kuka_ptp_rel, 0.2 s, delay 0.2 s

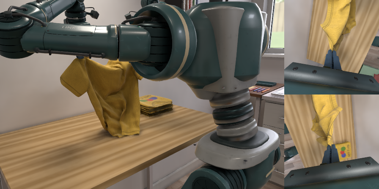R joints 102 27 -73 106 -86 98 -11, 431 -45 1140, 24 14 -96, 97 1 24, 2. L joints 96 58 -65 113 97 -102 -34, 430 235 1142, 25 -13 -96, -97 -1 -25, 2. Torso joints 404. Base. Camera -342 607 1186, 74 -64 -23, -66 -75 -2

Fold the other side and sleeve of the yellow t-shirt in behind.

R: PTP_REL {A1 -0.11, A2 -0.04, A3 -0.09, A4 -0.31, A5 -0.08, A6 -0.07, A7 -0.28}
R: GRIP(3.4)
L: PTP_REL {A1 -0.16, A2 -0.04, A3 -0.09, A4 -0.11, A5 -0.28, A6 0.24, A7 -0.15}
L: GRIP(3.6)
SET_base({forward -25.4, left 3.5, turn_left 0.00})
